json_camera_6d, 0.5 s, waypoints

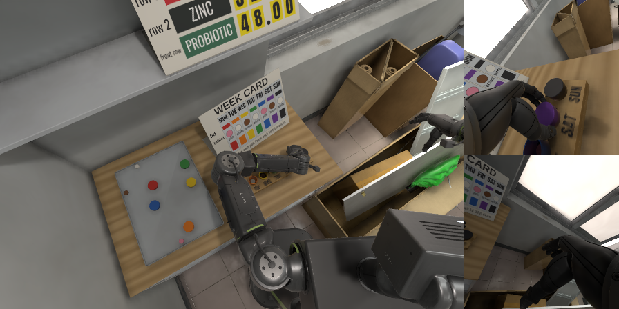R 595 -62 703, 2 39 92, -6 -92 39, 81, tips 13 -10 103, 18 89 104, 3 90 105, -11 90 102, -24 88 86. L 288 15 1027, 2 38 92, -17 91 -38, 41, tips 12 -11 104, 21 -64 105, 5 -65 106, -8 -36 47, -18 -35 43. Base. Camera 1009, -3 -39 -92
{"right": {"position": [0.595, -0.062, 0.703], "rotation": [-0.998, 0.062, 0.001, -0.057, -0.918, 0.393], "gripper": 0.081, "thumb": [0.013, -0.010, 0.103], "index": [0.018, 0.089, 0.104], "middle": [0.003, 0.090, 0.105], "ring": [-0.011, 0.090, 0.102], "little": [-0.024, 0.088, 0.086]}, "left": {"position": [0.288, 0.015, 1.027], "rotation": [0.985, 0.151, -0.087, -0.172, 0.911, -0.376], "gripper": 0.041, "thumb": [0.012, -0.011, 0.104], "index": [0.021, -0.064, 0.105], "middle": [0.005, -0.065, 0.106], "ring": [-0.008, -0.036, 0.047], "little": [-0.018, -0.035, 0.043]}, "base": [0.000, 0.000, 0.000]}

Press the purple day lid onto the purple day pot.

{"right": {"position": [0.595, -0.063, 0.703], "rotation": [-0.998, 0.062, 0.000, -0.057, -0.918, 0.393], "gripper": 0.081, "thumb": [0.013, -0.010, 0.103], "index": [0.018, 0.089, 0.104], "middle": [0.003, 0.090, 0.105], "ring": [-0.011, 0.090, 0.102], "little": [-0.024, 0.088, 0.086]}, "left": {"position": [0.248, 0.016, 0.996], "rotation": [0.994, 0.090, -0.061, -0.107, 0.918, -0.382], "gripper": 0.066, "thumb": [0.012, 0.001, 0.105], "index": [0.020, -0.079, 0.105], "middle": [0.005, -0.080, 0.105], "ring": [-0.008, -0.035, 0.051], "little": [-0.018, -0.034, 0.045]}, "base": [0.000, 0.000, 0.000]}
